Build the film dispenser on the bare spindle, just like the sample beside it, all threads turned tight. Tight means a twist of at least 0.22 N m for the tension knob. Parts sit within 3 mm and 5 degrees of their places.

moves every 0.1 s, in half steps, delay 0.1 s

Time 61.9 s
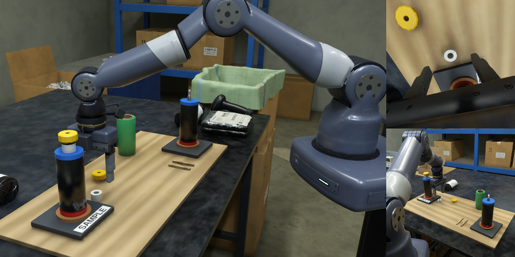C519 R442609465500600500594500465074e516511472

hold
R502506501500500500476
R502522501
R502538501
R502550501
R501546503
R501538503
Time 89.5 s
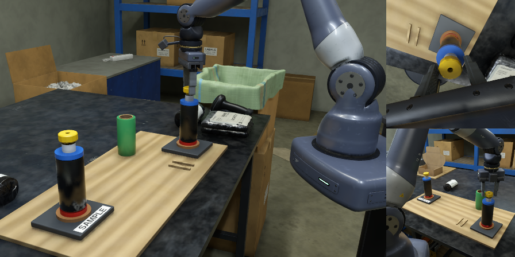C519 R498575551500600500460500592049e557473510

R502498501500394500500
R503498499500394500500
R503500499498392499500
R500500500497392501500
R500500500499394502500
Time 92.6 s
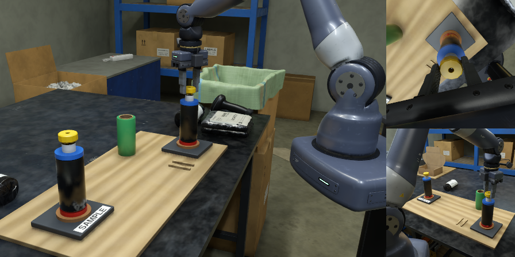C519 R498575551500600500576500564039e557473510

hold
hold
R501498498500516500500
R501498498500542500500
R501500498500568500500
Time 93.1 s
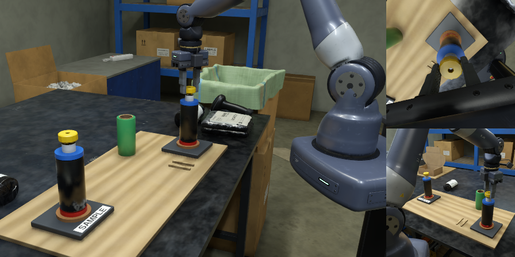C519 R498575551500600500582500557038e557473510

R501500498500590500500
R501500498500600500500
R501500498500602500500
R501500498501602498500
R501500498501604498500
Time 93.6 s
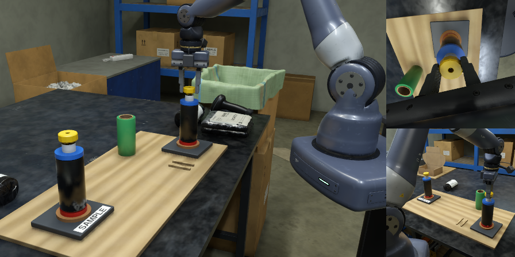C519 R498575551500600500596500474038e557473510

R501500498501604498500
R500500500501606498500
R500500500501604498500
R500500500501604498500
R498500499501604498500
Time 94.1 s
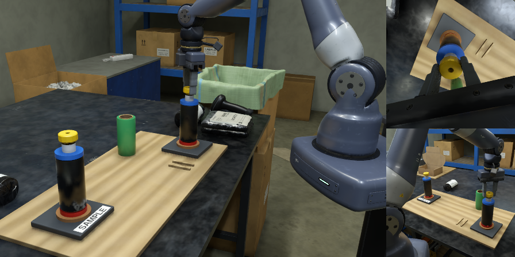C519 R498575551499600500532500405038e557473510

R498500499499604497500
R498500499499604497500
R500500500501604498500
R500500500501604498500
R500500500501602498500
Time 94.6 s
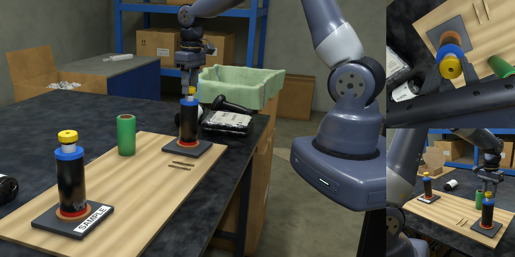C519 R498576551499600500438500421038e557473510

R500500500501604498500
R500500500501604498500
R500500500499604497500
R500500500499604497500
R500500500499606497500
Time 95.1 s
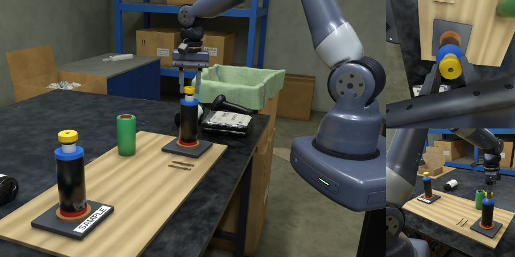C519 R498576551499600500400499507038e557473510

R500500500499604497500
R502500501499604497500
R502500501499604497500
R502500501499604497500
R502500501499604497500
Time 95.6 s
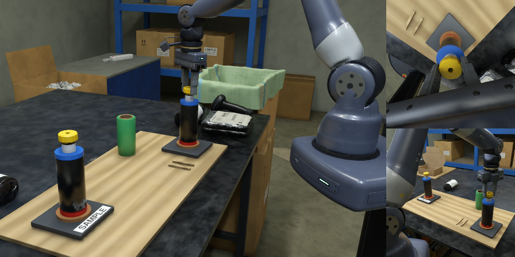C519 R498576551499600501451499587038e558473510

R502500501499604497500
R502500501499604497500
R502500501499582497500
R503500499498540499500
hold
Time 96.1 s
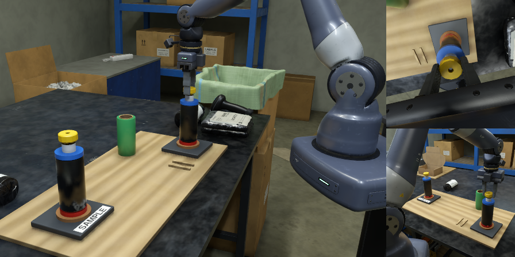C519 R498576551500600501533499594038e557473510

hold
R503500499498486499511
R503500499498468499500
R500498500498438499500
R500498500498410499500
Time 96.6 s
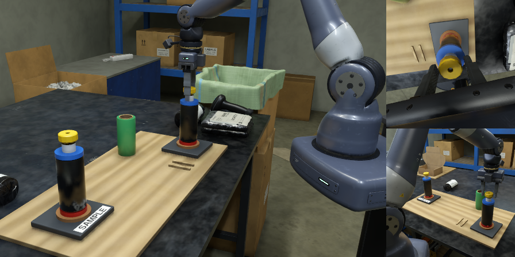C519 R498576551500600500517500598049e557473510

R500500500499396502500
R501500498499394502500
R501498498500392500500
R500498500500394500500
R502498501499394502500
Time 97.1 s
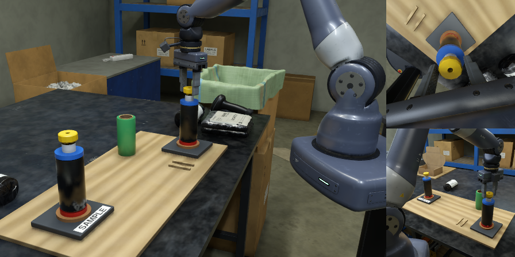C519 R498576551500600500428500569049e557473510

R502500501497394501500
R501500498500392500500
R501500498500394500500
R501498498500392500500
R502498501499394502500
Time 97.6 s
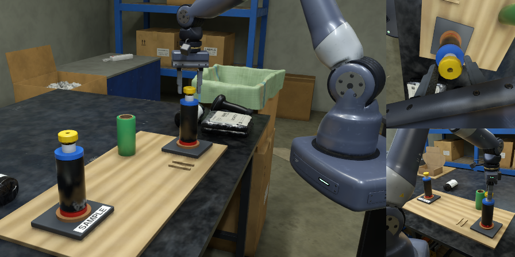C519 R498576551500600500403500477049e557473510

R502498501499392502500
R502500501500392500500
R501500498500392500500
R501500498500394500500
R501498498500394500500
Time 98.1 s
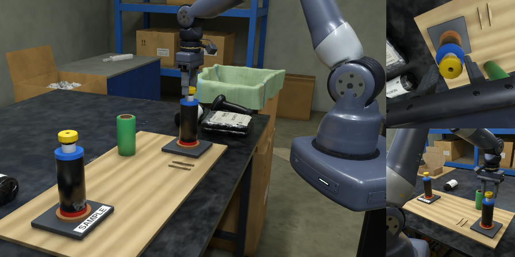C519 R498576551500600500468500405049e557473510

R500498500500394500500
R502498501499394502500
R502500501497394501500
R501500498500394500500
R501500498500394500500
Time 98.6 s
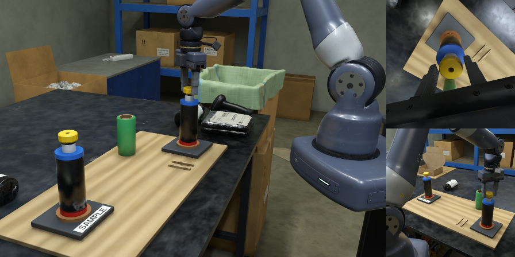C519 R498576551500600499563500423049e557473510

R503498499500394500500
R502498501499394502500
R500498500499396502500
R500500500499396502500
R501500498500392500500
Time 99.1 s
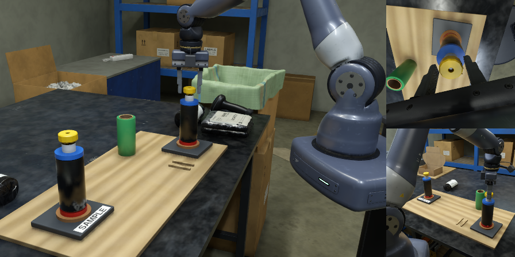C519 R498576551500600500599500512049e557473510

R503500499500402500500
R500498500500438500500
R502498501
hold
hold
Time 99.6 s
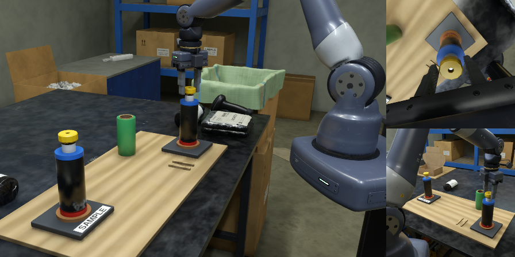C519 R498576551500600500576500565049e557474510

R501500498499500502460
R501500498499500502460
R500498500500500500460
R500498500500500500461
R500498500500504500500
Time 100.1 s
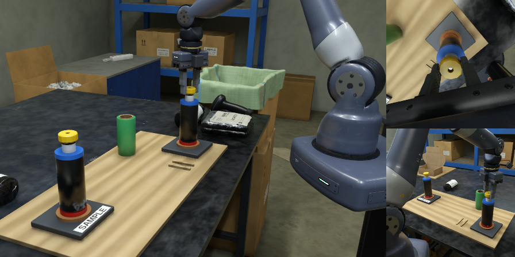C519 R498576551500600500576500565038e557473510

R500498500500528500500
R500498500500556500500
R500498500501580498500
R500498500501596498500
R500498500501604498500
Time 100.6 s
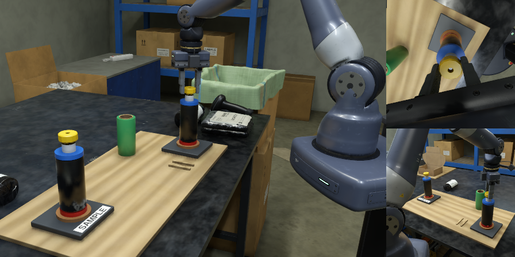C519 R498576551499600500597501522038e557473510

R500498500501604498500
R500498500501604498500
R500498500501602496500
R500498500499604496500
R500498500499604497500
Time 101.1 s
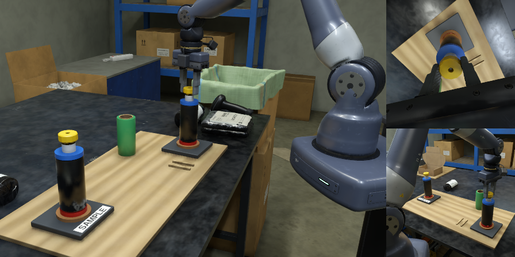C519 R498576551499600500573501432038e557473510

R500498500499604497500
R500498500499604497500
R500498500499604497500
R500498500498604499500
R500498500498604499500
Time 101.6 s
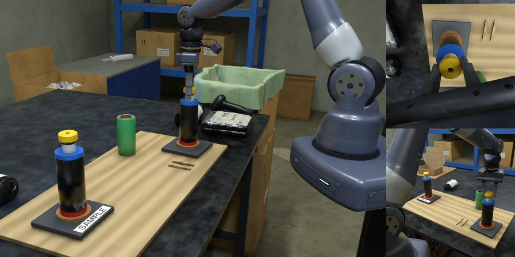C519 R498576551500600500483500402038e557473510

R500498500498602499500
R500498500500604500500
R500498500500604500500
R500498500500604500500
R500498500501606498500
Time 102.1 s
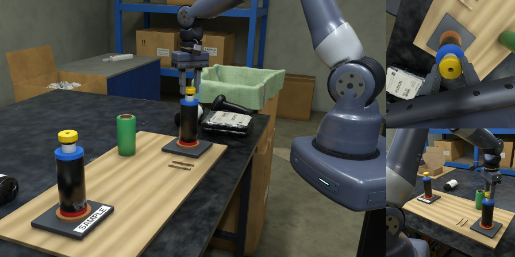C519 R498576551500600500409500459038e557473510

R500498500501604498500
R500498500501602498500
R500498500501604498500
R500498500499604497500
R500498500499606497500
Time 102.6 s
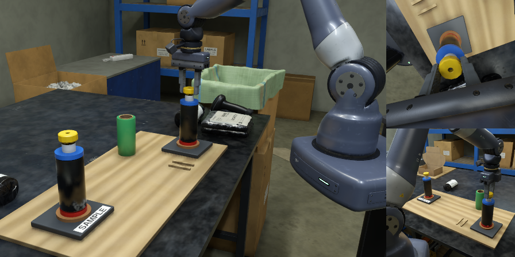C519 R498576551499600500415499553038e557473510

R500498500499604497500
R500500500499602497500
R500500500499606497500
R500500500499604497500
R500500500498598499500
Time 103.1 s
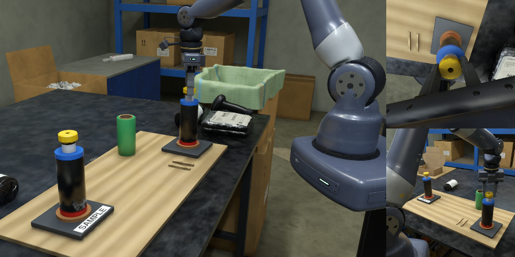C519 R498576551500600500499500600038e557473510

R500498500500558500500
R500498500500522500500
hold
hold
R500498500500486500511
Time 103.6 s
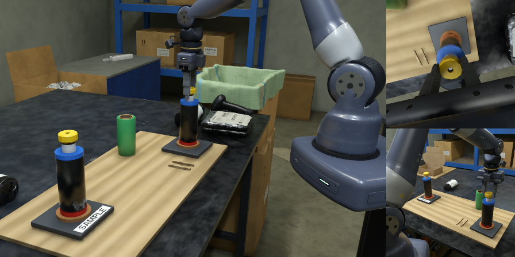C519 R498576551500600500535500594038e557473510

R500498500500468500500
R500500500498438499500
R503500499498412499500
R503500499499404502500
R503498499499402502500
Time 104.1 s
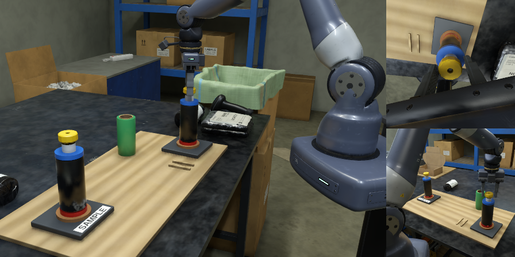C519 R498576551500600500482500598049e557474510

R500498500500400500500
R500500500500400500500
R501500498499400502500
R503498499499402502500
R503498499500400500500
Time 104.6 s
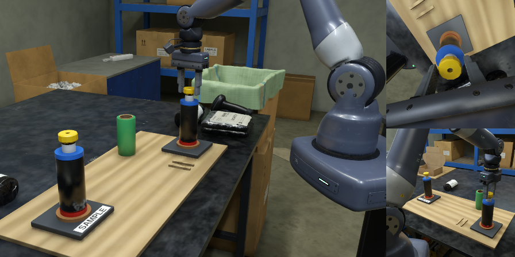C519 R498576551500600500410500544049e557474510

R500500500500400500500
R500500500500400500500
R502498501499400502500
R503498499499400502500
R501500498500402500500
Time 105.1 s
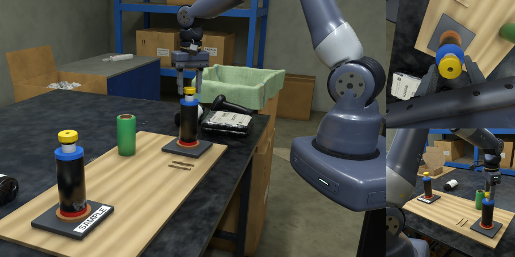C519 R498576551499600500412500452049e557473510

R501500498500400500500
R500498500500406500500
R502498501500442500500
hold
hold
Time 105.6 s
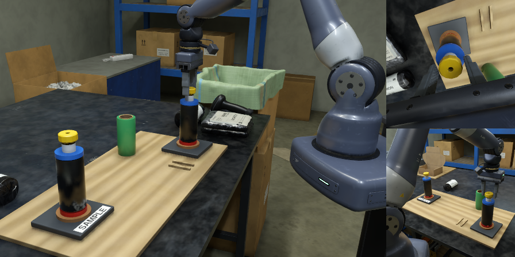C519 R498576551500600500466500406049e557473510

R501500498500500500500
hold
R500498500500500500460
R502498501500500500460
R502500501500500500460
R501500498500500500460
R503500499500506500500
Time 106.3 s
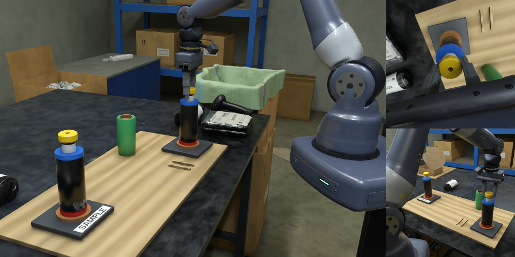C519 R498576551500600500466500406038e557474510

R503500499500528500500
R502500501500554500500
R503500499500574500500
R501500498500584500500
R501500498501586498500
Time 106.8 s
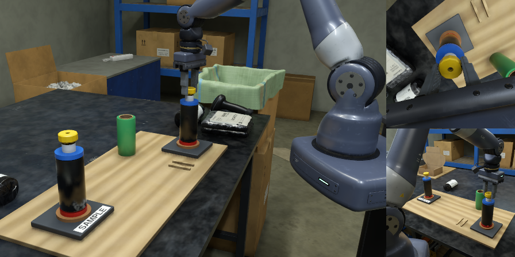C519 R498576551500600500435500424038e557473510

R501500498501588498500
R501500498501590498500
R501500498501588498500
R501500498501588498500
R501500498501588498500
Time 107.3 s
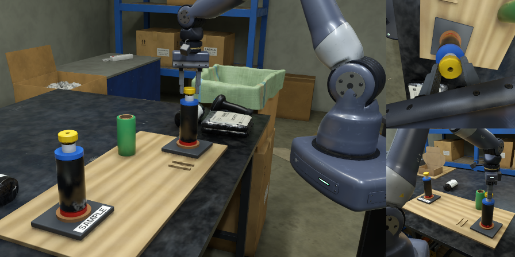C519 R498576551499600500400499498038e557473510

R501500498501588498500
R501500498499586497500
R501500498499574497500
R501500498499558497500
R501500498499548497500
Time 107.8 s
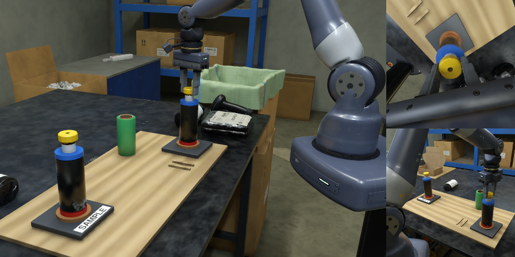C519 R498576551499600500428499569038e557473510

R500500500499540497500
R500500500499532497500
R500500500498526499500
R498500499498520499500
R498500499498516499500
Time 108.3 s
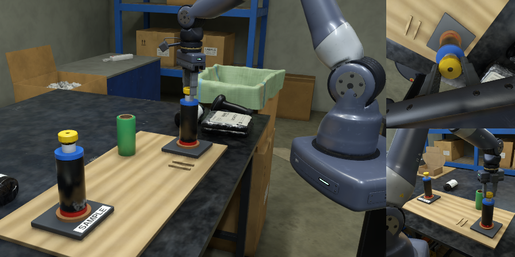C519 R498576551499600501456499590038e557473510

R500500500498512499500
hold
hold
R500500500498504499500
hold
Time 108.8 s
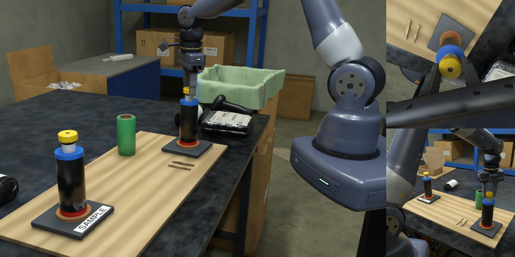C519 R498576551500600501463499593038e557473510

R500500500498504499500
hold
hold
R500500500498502499522
hold
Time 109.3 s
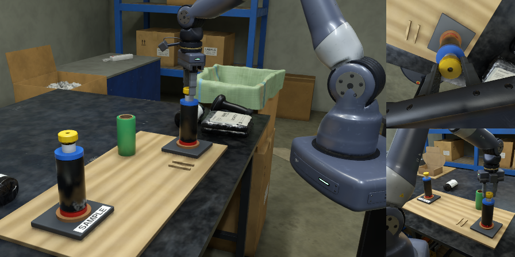C519 R498576551500600500464499593038e557473510

hold
hold
R501498498
hold
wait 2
R502478501500500500540
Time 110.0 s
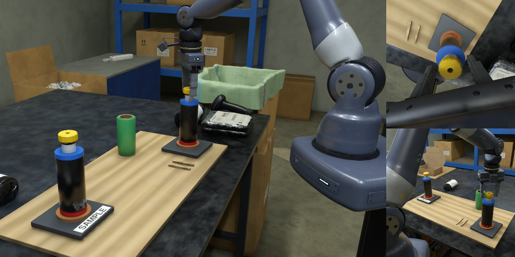C519 R498576551500600500465500594060e557474510

R503452499500500500540
R514426490500500500540
R529412480500500500540
R548420467500500500532
R560436458
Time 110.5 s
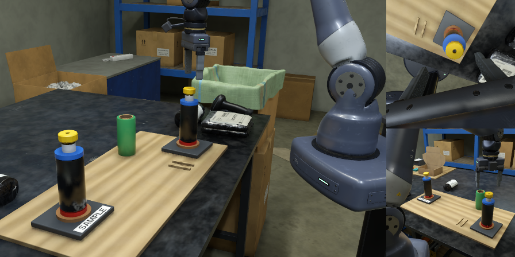C519 R503559548500600500465500594091e564468505

R552458462
R536474474
R516488488
R505496497
hold
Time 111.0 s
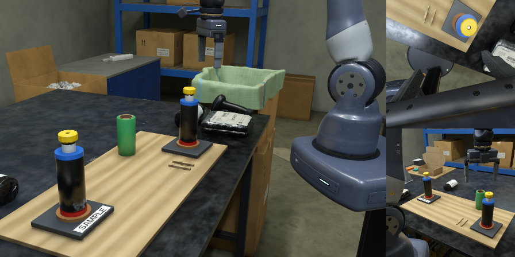C519 R513551541500600500465500594110e577462496

hold
hold
hold
hold
hold
